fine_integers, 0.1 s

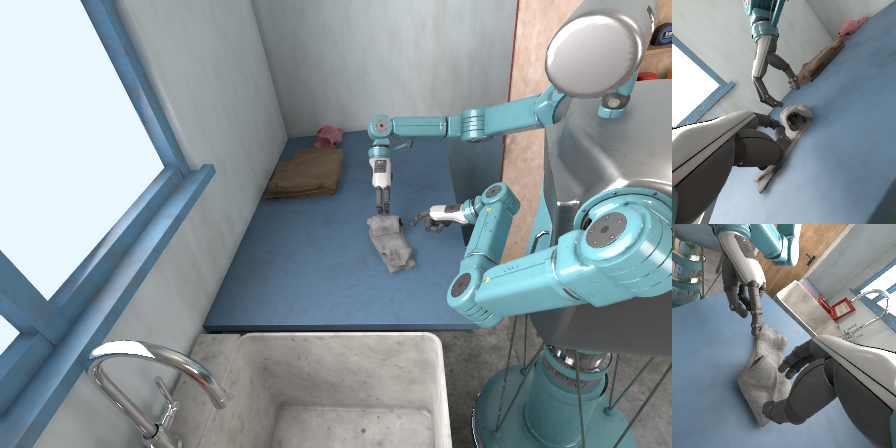R 519 -227 934, 2 2 -100, -11 99 2, 47, tips 15 16 124, 21 78 125, 4 78 126. L 371 -149 890, 34 -3 -94, -94 8 -34, 0, tips 33 -78 95, 29 -110 121, 5 -40 64. Base. Camera 248 707 1634, 34 -72 -61, -94 -30 -17
51914,-22702,93439,-1716,31155,349,4712,1537,1600,12404,2131,7802,12531,413,7821,12556,37078,-14861,89038,-19521,21167,-3755,0,3287,-7798,9455,2895,-11001,12090,530,-4021,6394,0,0,0

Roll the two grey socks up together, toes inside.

51794,-23151,93044,-523,31187,2141,4735,1552,1560,12406,2128,7855,12540,415,7817,12565,37085,-14847,89035,-19521,21163,-3754,0,3316,-7858,9479,2892,-11052,12159,526,-3948,6460,7,1,-1
